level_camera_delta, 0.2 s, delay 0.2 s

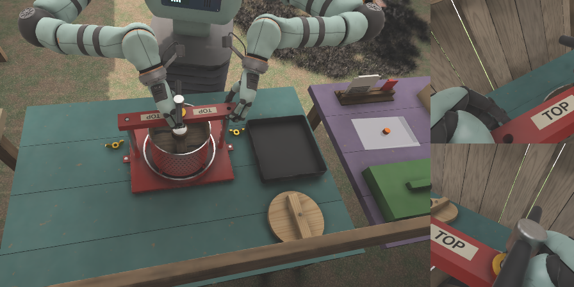R -29 589 427, 41 91 5, 12 0 -99, 22, tips 12 19 104, 18 58 105, 4 50 105. L 95 567 447, -41 91 -8, -19 0 98, 31, tips 13 -13 105, 19 -57 105, 3 -58 105. Base. Camera 775, 9 85 52, 99 -10 0

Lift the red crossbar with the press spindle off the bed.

R499461500499500500478t506538482i500476490m501486493 L500469501500500500486t505458482i497527488m501516494 B500500500
